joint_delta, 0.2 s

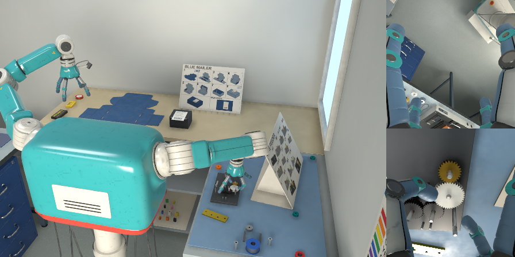R joints 62 62 -92 77 -89 56 -21, 479 -416 54, 0 0 -100, -66 -75 0, 43, tips 0 -28 111, 94 0 111, 0 29 111, -93 0 112. L joints 91 73 -55 100 -69 112 -37, 416 308 486, 0 0 -100, 0 -100 0, 126, tips 0 73 123, 73 0 123, 0 -73 123, -73 0 123. Torso joints 602. Base. Camera -959 -560 1175, 85 20 -49, 23 -97 0

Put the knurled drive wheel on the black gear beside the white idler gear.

R516546485554504498444501t500500500i503500497m500500500r497500497 B500500500
